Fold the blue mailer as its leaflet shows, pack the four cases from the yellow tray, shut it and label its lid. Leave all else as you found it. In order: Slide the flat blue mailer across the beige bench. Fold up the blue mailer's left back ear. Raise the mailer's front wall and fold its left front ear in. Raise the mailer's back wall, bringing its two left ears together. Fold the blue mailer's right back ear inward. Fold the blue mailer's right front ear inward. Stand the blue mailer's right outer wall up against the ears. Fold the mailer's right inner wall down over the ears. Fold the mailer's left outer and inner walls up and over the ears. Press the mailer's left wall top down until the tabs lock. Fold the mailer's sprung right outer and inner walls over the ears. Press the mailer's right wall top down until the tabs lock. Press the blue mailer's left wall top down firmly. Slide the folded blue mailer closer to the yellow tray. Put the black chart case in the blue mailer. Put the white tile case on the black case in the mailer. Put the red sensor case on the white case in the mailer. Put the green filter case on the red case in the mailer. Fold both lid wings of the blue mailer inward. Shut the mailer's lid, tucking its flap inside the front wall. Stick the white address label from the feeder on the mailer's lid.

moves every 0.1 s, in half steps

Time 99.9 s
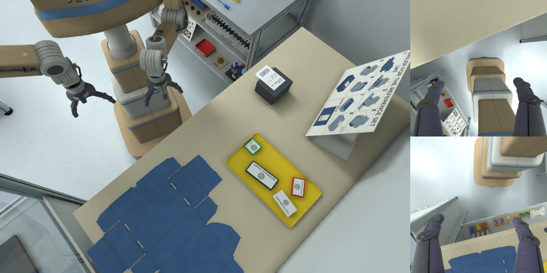C569 R393719366500600500591500541126t500426646i500574647e352624346 L458728383500600500409500458126t500575646i500426647e469690447

R500498502 L500498502
hold
Le513496491
Le523494489
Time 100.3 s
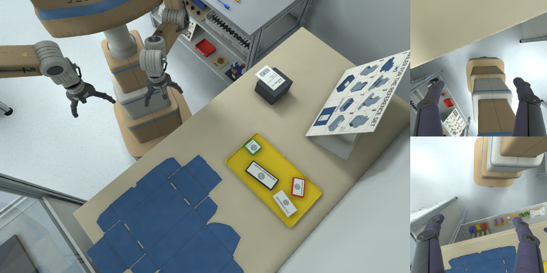C569 R393719366500600500591500541126t500426646i500574647e352624346 L457728383500600500409500458126t500575646i500426647e470690447

R502496504 Le522494486
Le518494488
hold
hold
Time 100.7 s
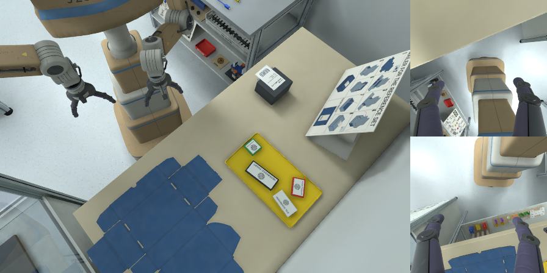C569 R393719366500600500591500541126t500426646i500574647e352624346 L458728383500600500409500459126t500575646i500426647e474689445

hold
B502500501
R500498502 B508498505
B515497510
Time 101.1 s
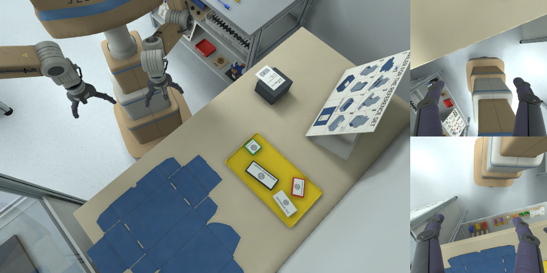C569 R394719365500600500591500542126t500426646i500574647e353624344 L458728383500600500409500458126t500575646i500426647e475689444

L502498498 B522496515
B528495520
B534494523
B538493525
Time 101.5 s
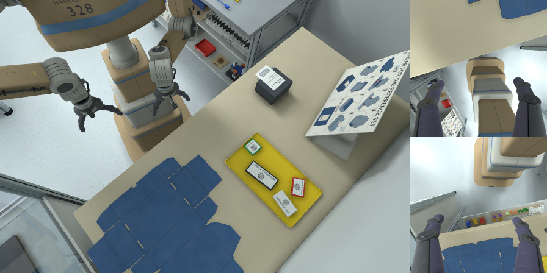C569 R402719352500600500588500547126t500426646i500574647e363624329 L466728373500600500412500453126t500575646i500426647e478689436

B540492528
B542492529
B542493528
B541493527
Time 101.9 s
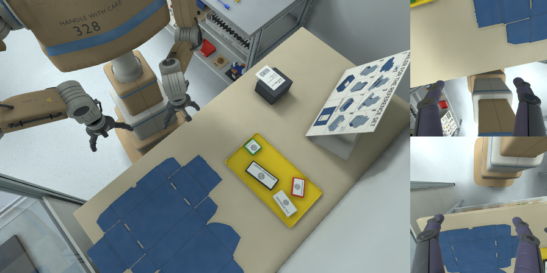C569 R416719335500600500584500555126t500426646i500574647e378624308 L477728361500600500416500445126t500575646i500426647e484689424

B536493525
B533494522
B527495518
B520496513
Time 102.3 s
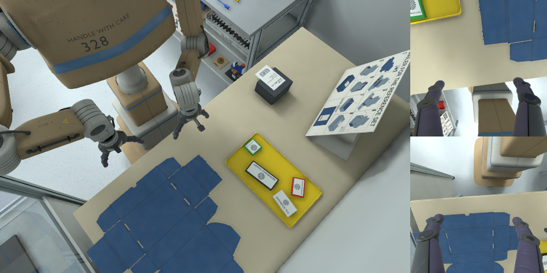C569 R428720321500600500580500560126t500426646i500574647e392624293 L487728352500600500420500440126t500575646i500426647e490689416

B513498508
B505499504
hold
hold
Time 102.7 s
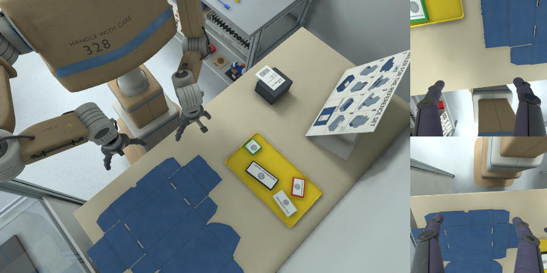C569 R430719319500600500579500561126t500426646i500574647e395624289 L489728351500600500421500439126t500575646i500426647e491689414

hold
hold
hold
hold
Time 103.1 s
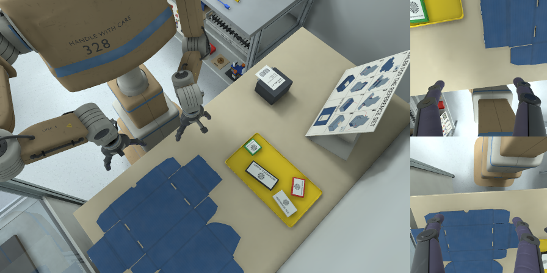C569 R430719319500600500579500561126t500426646i500574647e395624289 L489728350500600500421500439126t500575646i500426647e491689414

hold
R502494470494504497500t500505500i500494500 L504492482497526492500t500495500i500506500
R506492434489510493500t500512500i500488500 L509486459496552483500t500488500i500512500
R507492424489512491500t500511500i500489500 L508482453496560479500t500488500i500512500
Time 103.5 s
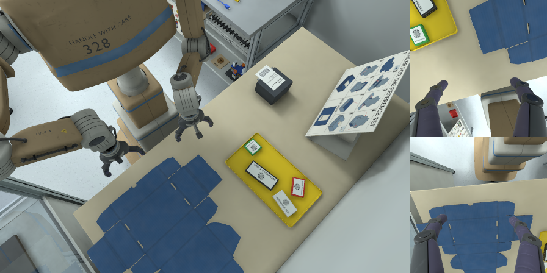C569 R431719309503600495582500557113t500434646i500565647e391623288 L490727344508600498408506460114t500566646i500435647e491687411

R506490428489512491500t500509499i500490499 L508480453494560479500t500490500i500511500
R506488430487512492500t500507500i500489500 L507478457494560481500t500493500i500511500
R506486430487512492500t500506500i500489500 L509478459494560481500t500495500i500511500
R508488432487512490500t500506500i500488500 L511480457494562481500t500495500i500511500
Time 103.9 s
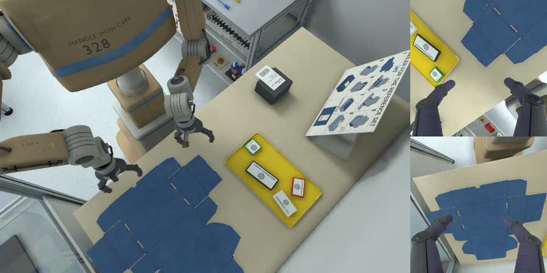C569 R433717293509599487587499550091t500444646i500552647e384622286 L493723334520597488402521505091t500556646i500448647e492684406

R508488430487512490500t500506500i500489500e482494496 L509480457494562481500t500494500i500511500
R508488428487512492500t500507500i500489500e484494498 L509478455494560481500t500493500i500511500
R508488432487512492500t500508500i500495500e490494499 L511480457494558481500t500492500i500504500
R508488432485512490500t500508500i500495500 L511480457492560481500t500492500i500505500
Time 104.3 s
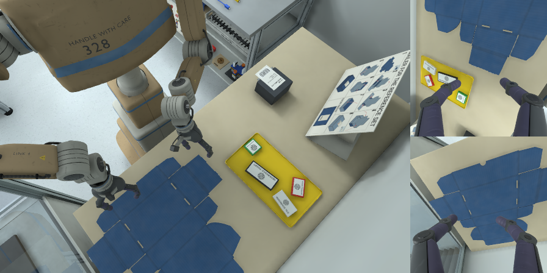C569 R435715276513596476591498542072t500453646i500541647e381620286 L495719322525593474419535547072t500547646i500458647e493682403

R508488432485510490500t500508500 L511480459492560481500t500492500
R506488432487510492500t500498500i500499500 L511480459494560481500t500492500
R508488430487512490500t500505499i500486498 L511480457494560481500t500497499i500512498
R508488430487512490500t500504500i500499500 L511480457494560481500t500497500i500501500
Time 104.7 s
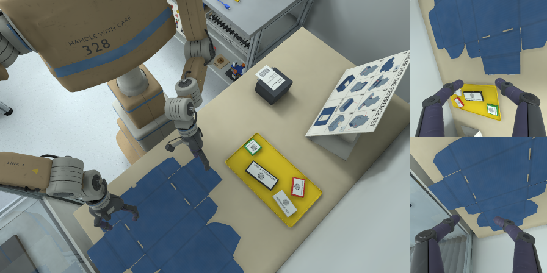C569 R437713260517593466594495534059t500458646i500533646e378621285 L497715312523588459454547575057t500540646i500466646e495680401

R508488432487512492500 L513480459494560481500t500499500
R508488432487512490500t500502500 L513480457494560481500
R508488432487512490500 L513480457494560481500i500498500
R506488430487512492500 L511478457494562481500
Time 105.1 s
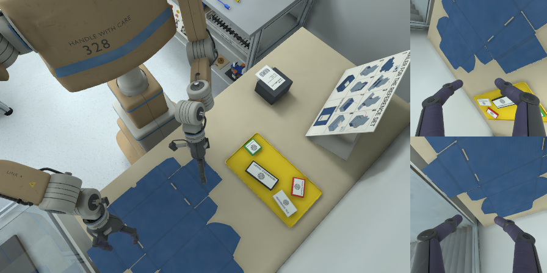C569 R439711244519588457596492526060t500461646i500538647e378622285 L500711301514584447500553585060t500539646i500462647e496678398

R508488430487512492500e520506500 L511478457494562481500
R508488432487512490500 L513480457494562481500
R508486430485512490500 L513480455494562481500
R508488432485510490500 L513478455494560481500
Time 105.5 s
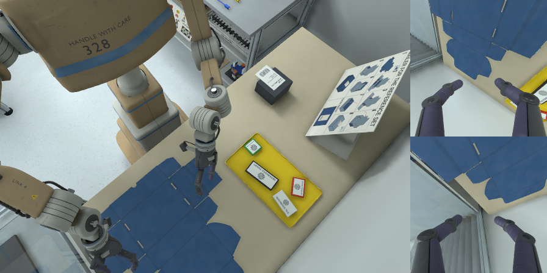C569 R440709229520583448598488519060t500461646i500538647e382624286 L502707292502581441541553574060t500539646i500462647e501669391

R507488438487510492500 L513478461496556481500
R504490464493506495500 L507484479497534490500
R503494494496502498500 L502492498498510498500
hold
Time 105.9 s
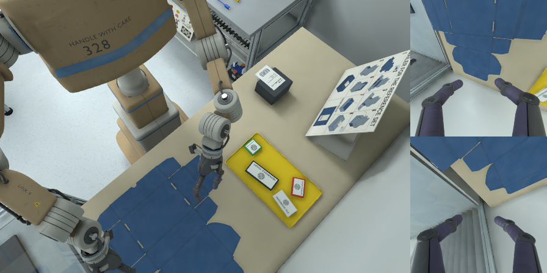C569 R442708220521579443598486515060t500461646i500538647e385627287 L503705286493580440563550559060t500539646i500462647e505660386

hold
R500496504
hold
L502494504
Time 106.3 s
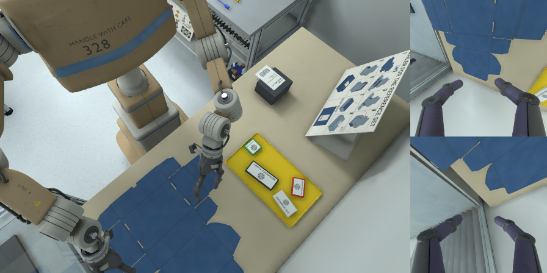C569 R442708220521579442598485515060t500461646i500538647e385627287 L503705286493580440563550559060t500539646i500462647e505660386

R501494506 L501494506
hold
R499494506
L499496506
hold
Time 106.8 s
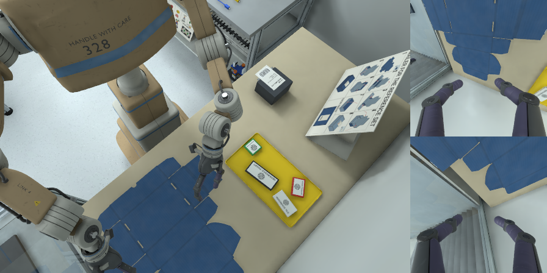C569 R442708220521579442598485515060t500461646i500538647e384627286 L504705286493580440563550559060t500539646i500462647e505660386

R500500504 L499500506
R500508504e504526502 L499508506e505500495
R500520504e498548502 L500520504e505512493
R498534504e496564502 L500532504e503526494
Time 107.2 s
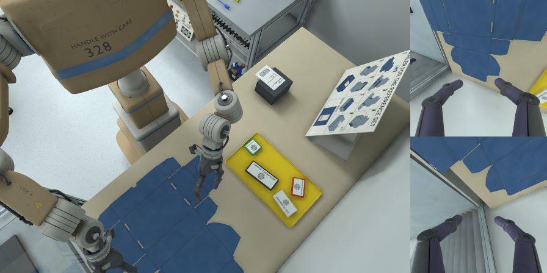C569 R442712220521579442598486515060t500461646i500538647e384632286 L504709286493580440563550559060t500539646i500462647e506662386

R500542504e498568502 L500542504e500532496
R499546506e502566502 L501546506e500534496
R500540504e502558502 L501542506e500534496
R500534504e502554502 L499536506e500532496
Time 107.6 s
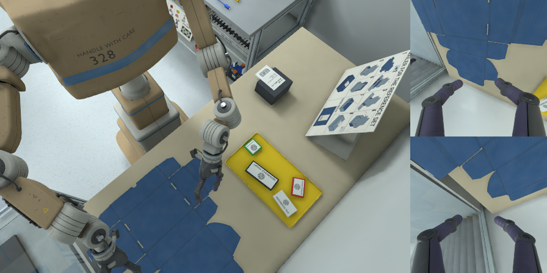C569 R442721220521579443598486515060t500461646i500538647e382645287 L504718286493580440563550559060t500539646i500462647e506671386

R500532504e504550502 L499532506e501530494
R500532504e504548502 L500532504e501530494
R500532504e504548502 L500534504e501530494
R499534506e504548502 L499534506e501532494
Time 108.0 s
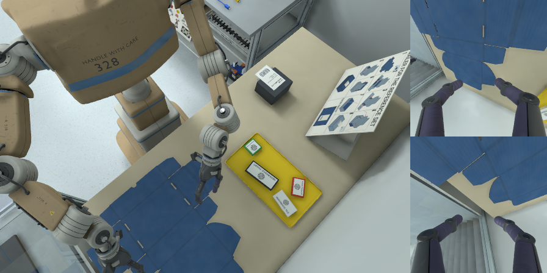C569 R442730220520579442598486515060t500461646i500538647e381656287 L504726286493580440563550559060t500539646i500462647e506679386

R500532504e504548502 L499532506e501532494
R500534504e504552502 L500536504e501532494
R500534504e504550502 L500534504e501532494
R500534504e504550502 L500534504e501532494
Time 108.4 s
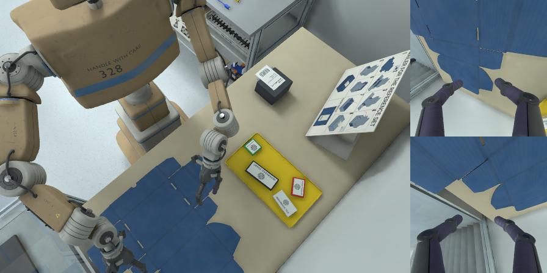C569 R442738220520579442598486515060t500461646i500538647e380666287 L504735286493580440563550559060t500539646i500462647e506688386

R500532504e504550502 L500532504e501532494
R500534504e504554502 L499534506e501534494
R500528504e504550502 L500528504e503532494
R500522504e502548500 L500522504e503530492
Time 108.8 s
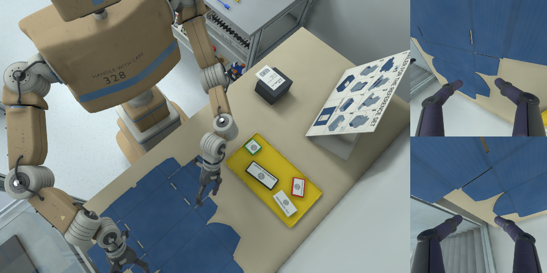C569 R442747220520579442598486515060t500461646i500538647e379677287 L503743286493580440563550559060t500539646i500462647e507696386

R500506502e502532502 Le501514494
Re506514503
hold
hold
hold
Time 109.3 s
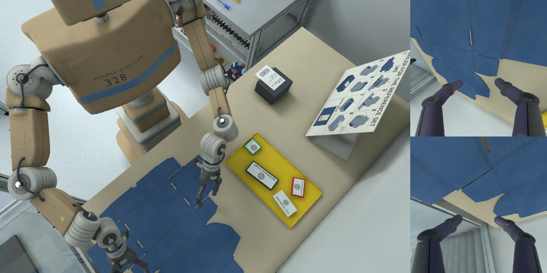C569 R442747220521579442598485515060t500461646i500538647e378682287 L503744286493580440563550559060t500539646i500462647e507699385

R499524508502500500500 L499524506
R499548512504500502500 L499548508502502500500
R499546508 L499548508
R499532506 L499534506
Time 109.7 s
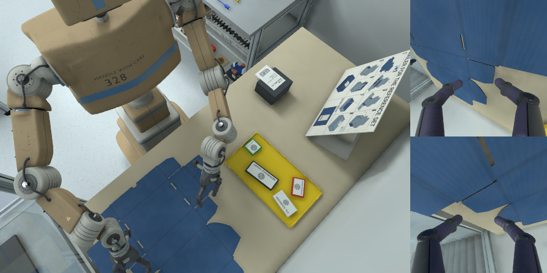C569 R442755221520580444598486515060t500461646i500538647e380685288 L503752286492580441563550559060t500539646i500462647e506700386

R497520510 L495522505
R498512514 L489510507
R496502518 L483504508
R495500528 L480502514
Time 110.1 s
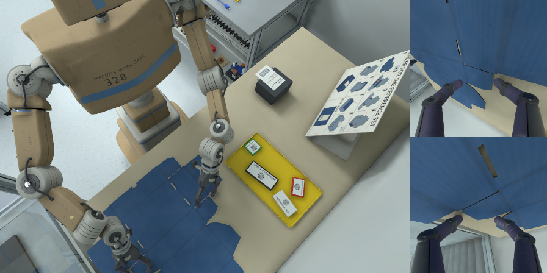C569 R441759222520580443598486515059t500462646i500538647e379687289 L502755287492580441564550559058t500537646i500462647e505702387

R491500543502500500500 L482502534500500502500
R489500559506500499500 L485500559498502504500t500503500
R487500575508500499500t500499501 L487500579496502504500t500504500
R484500587510498501500 L485500589495502505500
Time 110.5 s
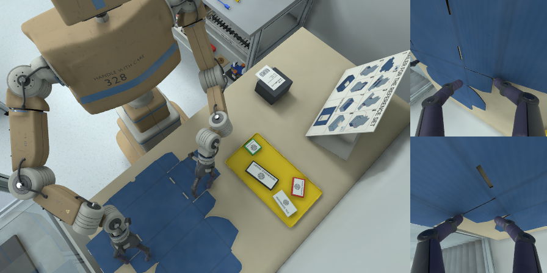C569 R439758232520581445598486514059t500462646i500538647e372689289 L498755295491579440563551558058t500537646i500462647e506713397

R481500592512498501500 L485500595495504505500t500504501
R481502594512500501500 L485500597495504505500t500504501
R483502593512500501500t500498500e490506503 L485500597495504505500t500504501
R483502591512498501500e496502502 L485502593495504505500t500504500
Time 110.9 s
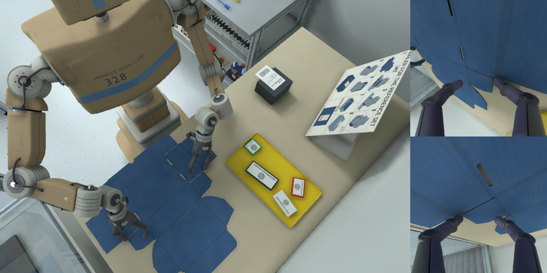C569 R435758253519585452598486515059t500462646i500538647e367691290 L494754317487576436563556554059t500538646i500462647e505725413

R484502587512498501500e500494498 L487502589
R484500581510500501500e507486493 L488502581498502504500t500505500e521514563
R485500575510500501500e511478491 L489502575498504504500e540504569
R488502567510500501500e513476491 L488502569498504504500e545496566
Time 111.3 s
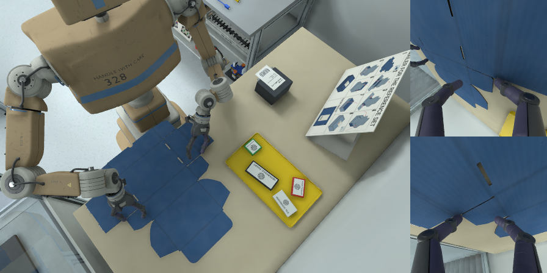C569 R431758271519588457598486515060t500461646i500538647e368688289 L491754334484573434563559551058t500537646i500462647e508729428

R490502553508500501500e513478491 L489500557498502504500t500506501e538494555
R491502543508500501500e511482493 L493500545500502504500e523496543
R492502531e508488497 L494502532500502504500
R495502522504500500500e506490497 L496502520
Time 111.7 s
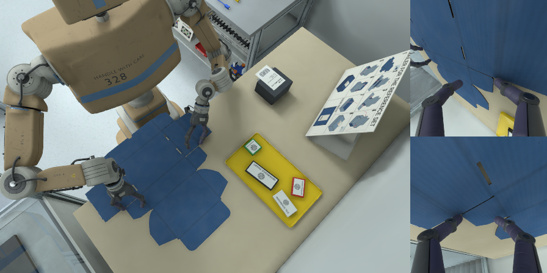C569 R430758279519590460598486515060t500461646i500538647e370683287 L489754344482572433562561549059t500538646i500462647e513728438

R498502514e506494499 L499502512
R503496510502498498500e502486496 L504496502t500507501
R520466518500490496500e515460490 L530470485497498506500e550470482
R541436531499478494500e530434487 L560444467495494509500e586444474
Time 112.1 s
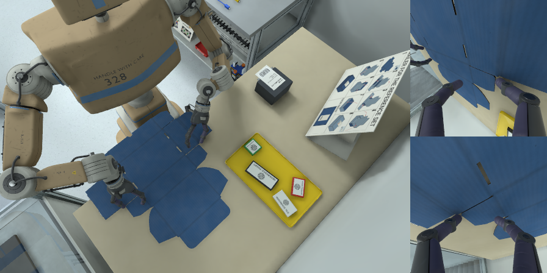C569 R431756282521590462597485518061t500460646i500538647e373678286 L491752343481571432561562549064t500542647i500462647e517726437

R560442553495464493500t500501500e541430491 L590452456492492515500t500498500e568450484
R570464575493452491500e551440498 L607476448490490519500t500495499e537472494
R573474585493446489500t500501500e548460504 L613488445488488519500
R567478578495450489500e534488506 L611490445486488518500
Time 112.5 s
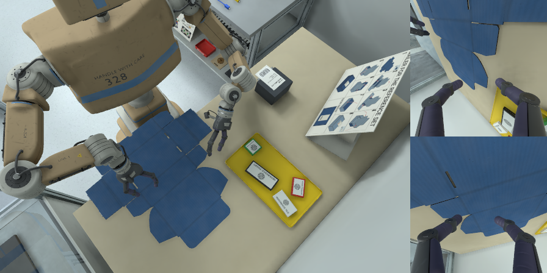C569 R444747294536587466587482545061t500461646i500538647e383666285 L510746333478565427550571549061t500540646i500462647e528718434

R543486549497468494500 L614490441486488518500
L605490446488488517500
L562492469493492509500
L519494492
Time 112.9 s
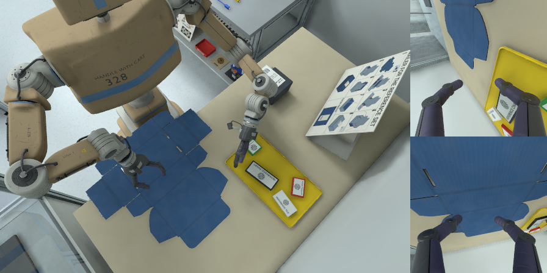C569 R452745302545585472576480562060t500461646i500538647e386666286 L533744321476555420536582545060t500539646i500462647e532712427

hold
hold
hold
hold
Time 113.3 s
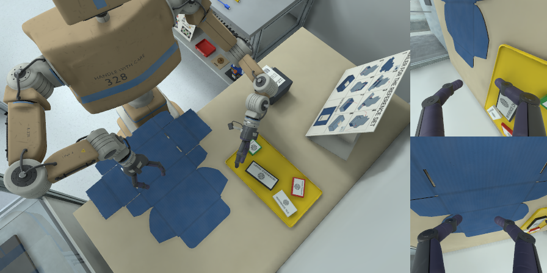C569 R452745303545585472576480562060t500461646i500538647e386666286 L534744321476555420536582545060t500539646i500462647e532712428

L496500500
R498496500 L494500499
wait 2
R498498502
hold
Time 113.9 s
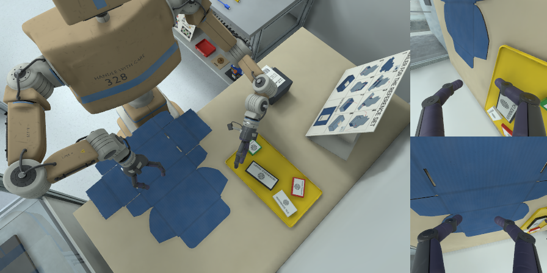C569 R452745302545585472576480561060t500461646i500538647e386666286 L534744321476555420536582545060t500539646i500462647e532713427

B497500498
B486501493
B471502487
L493492507 B459502481
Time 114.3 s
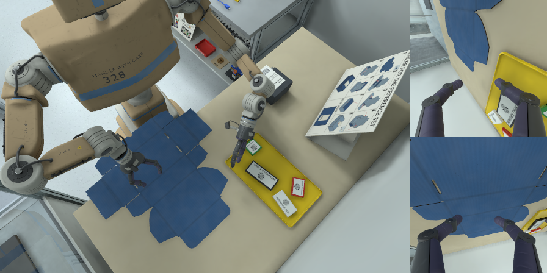C569 R446746306544585471578480560060t500461646i500538647e379666292 L529744323475555420537582545060t500539646i500462647e529713431

B450503476
B445504473
B444504473
B449503476
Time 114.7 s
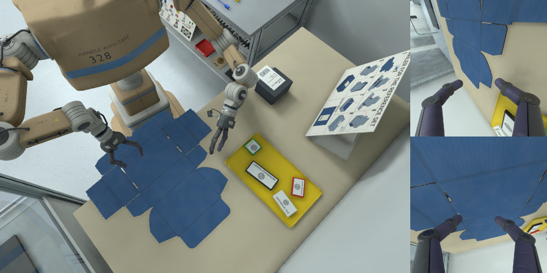C569 R428745323543585468581480554060t500461646i500538647e358666315 L511744334469555422540582542060t500539646i500462647e517713442

B458502480
B469502485
B485501492
hold
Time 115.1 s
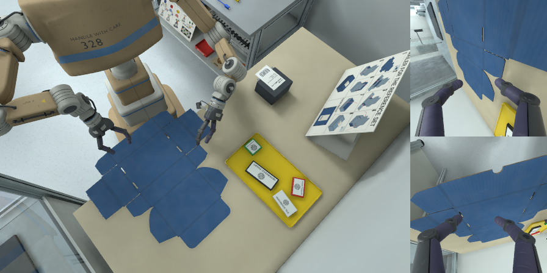C569 R414745336541585466584480550060t500461646i500538647e346666329 L497744342465555424542582539060t500539646i500462647e511712447

hold
hold
hold
hold
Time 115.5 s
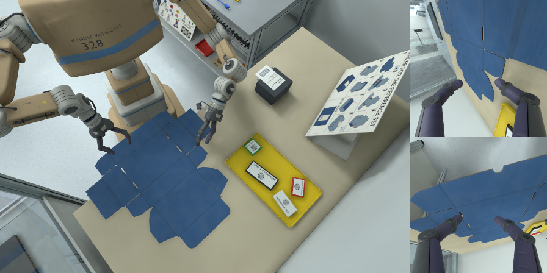C569 R414745336541585466584480550060t500461646i500538647e346666329 L498744342465555424542582539060t500539646i500462647e511713448

hold
hold
hold
hold
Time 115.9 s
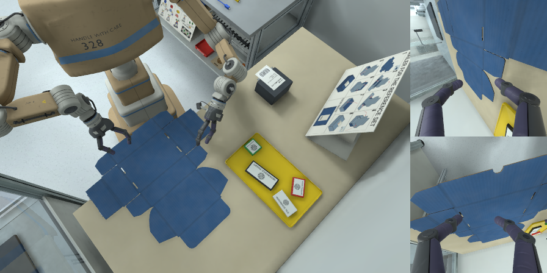C569 R414745336541585466584480550060t500461646i500538647e346666329 L498744342465555424542582539060t500539646i500462647e511713448

R496536504 L496528500
R494570503500502500500 L496554496500502502500
R494564499 L496540498
R496542500
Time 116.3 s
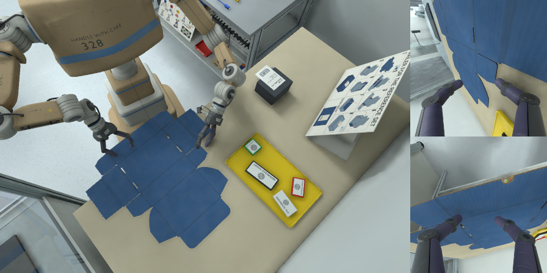C569 R414756336540585466585480549060t500461646i500538647e344675330 L498752341464554424542582539060t500539646i500462647e510714447

R498526504498500498500 L498500504
R498516504 L496498496
R498508502 L484496468
R502496500500498500500 L470496444
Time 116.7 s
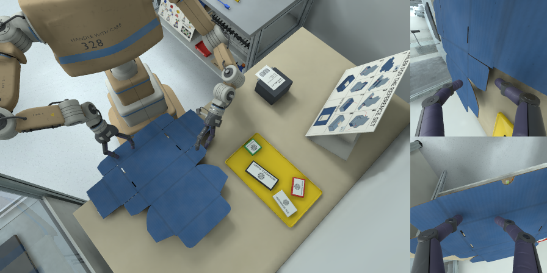C569 R414761336540585465585480549060t500461646i500538647e343679331 L496752338464554424542582539060t500539646i500462647e509713444

R517462490501492506500e525462493 L477496459
R537432478500482514500e549430492
R565440463499468528500e575434499 L500496502
R586464450500458536500e599454514 L500496504
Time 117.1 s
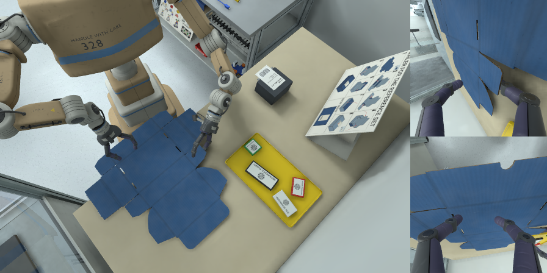C569 R421751331535589470579489561060t500461646i500538647e352668330 L493752333464554424542582539060t500539646i500462647e507712439

R597476443502454538500e620458528
R591486446500456536500e636468546 Lt500499500
R576512457498464530500e628490561
R558540467499472522500e617528570
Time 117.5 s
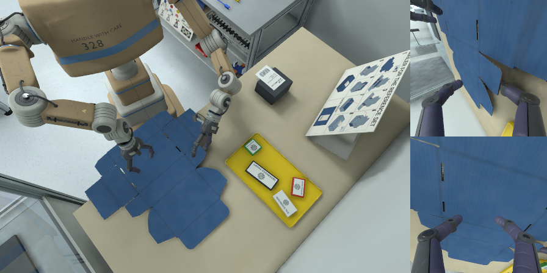C569 R439750320520596479558506581060t500461646i500538647e379662339 L493752333464554424542582539060t500539646i500462647e507712439

R533548480497484512500
R504542496
R492528503
R490516503498500500500
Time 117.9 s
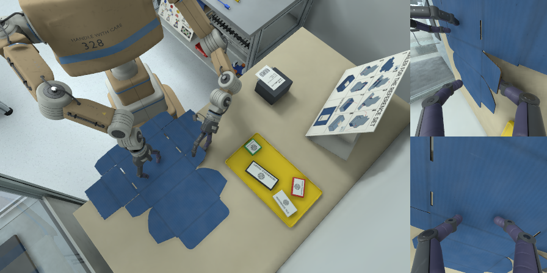C569 R446758317515597480549510587058t500461646i500536645e388668346 L493752333464554424542582539060t500539646i500462647e507712439

hold
Ri500503502
hold
R488512501498500504500i500504503
Ri500505503
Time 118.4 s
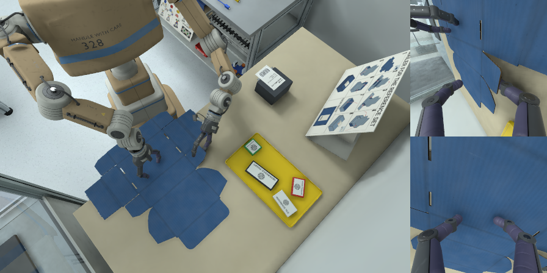C569 R446758318516597481549509587058t500461646i500536645e387668345 L494752333464554424542582539060t500539646i500462647e507712439

Ri500505503 L496494500
Ri500505503
Ri500506503
L498496502
Ri500507503
